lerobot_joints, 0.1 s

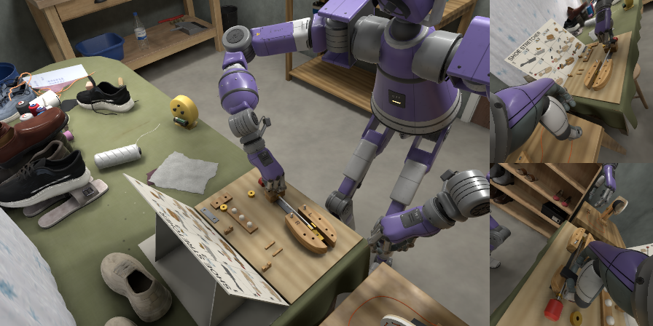R joints 106 62 -101 109 102 -40 -45, 439 -165 788, 0 -1 -100, 19 98 -1, 5, tips 19 32 107, 18 61 109, 7 45 63, -10 43 56. L joints 69 66 -42 117 79 -61 -10, 471 213 870, 0 0 -100, -64 76 0, 42, tips 15 -18 124, 24 -75 126, 6 -75 125, -10 -40 66. Torso joints 374. Base. Camera 1008 325 1595, -50 -53 -68, -67 74 -8
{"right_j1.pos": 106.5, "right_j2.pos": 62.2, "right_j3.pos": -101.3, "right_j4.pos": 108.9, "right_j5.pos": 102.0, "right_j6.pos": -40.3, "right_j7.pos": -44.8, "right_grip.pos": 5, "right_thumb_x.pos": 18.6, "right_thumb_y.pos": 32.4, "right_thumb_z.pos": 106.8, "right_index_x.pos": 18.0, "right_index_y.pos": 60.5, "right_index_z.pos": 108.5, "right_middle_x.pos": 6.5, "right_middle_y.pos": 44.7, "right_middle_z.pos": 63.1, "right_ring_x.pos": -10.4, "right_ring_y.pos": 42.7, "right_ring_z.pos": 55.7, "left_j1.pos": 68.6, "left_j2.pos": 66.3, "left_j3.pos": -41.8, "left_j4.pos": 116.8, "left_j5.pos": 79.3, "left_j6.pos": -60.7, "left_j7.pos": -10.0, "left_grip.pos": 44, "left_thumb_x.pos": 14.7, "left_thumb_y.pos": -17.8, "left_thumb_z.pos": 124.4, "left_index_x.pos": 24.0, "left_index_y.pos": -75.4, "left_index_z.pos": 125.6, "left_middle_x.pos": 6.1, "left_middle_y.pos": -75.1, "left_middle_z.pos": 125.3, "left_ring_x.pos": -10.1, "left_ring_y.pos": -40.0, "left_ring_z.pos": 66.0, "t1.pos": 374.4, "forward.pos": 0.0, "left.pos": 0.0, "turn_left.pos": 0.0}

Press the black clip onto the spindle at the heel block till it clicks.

{"right_j1.pos": 106.9, "right_j2.pos": 60.9, "right_j3.pos": -101.1, "right_j4.pos": 107.7, "right_j5.pos": 102.7, "right_j6.pos": -43.0, "right_j7.pos": -47.2, "right_grip.pos": 0, "right_thumb_x.pos": 21.0, "right_thumb_y.pos": 57.4, "right_thumb_z.pos": 90.0, "right_index_x.pos": 23.9, "right_index_y.pos": 35.5, "right_index_z.pos": 89.5, "right_middle_x.pos": 6.5, "right_middle_y.pos": 44.8, "right_middle_z.pos": 63.1, "right_ring_x.pos": -10.4, "right_ring_y.pos": 42.3, "right_ring_z.pos": 56.4, "left_j1.pos": 68.6, "left_j2.pos": 66.3, "left_j3.pos": -41.8, "left_j4.pos": 116.8, "left_j5.pos": 79.3, "left_j6.pos": -60.7, "left_j7.pos": -10.0, "left_grip.pos": 44, "left_thumb_x.pos": 14.8, "left_thumb_y.pos": -17.4, "left_thumb_z.pos": 124.4, "left_index_x.pos": 23.9, "left_index_y.pos": -75.4, "left_index_z.pos": 125.6, "left_middle_x.pos": 6.0, "left_middle_y.pos": -75.3, "left_middle_z.pos": 125.3, "left_ring_x.pos": -10.1, "left_ring_y.pos": -40.2, "left_ring_z.pos": 65.2, "t1.pos": 374.4, "forward.pos": 0.0, "left.pos": 0.0, "turn_left.pos": 0.0}
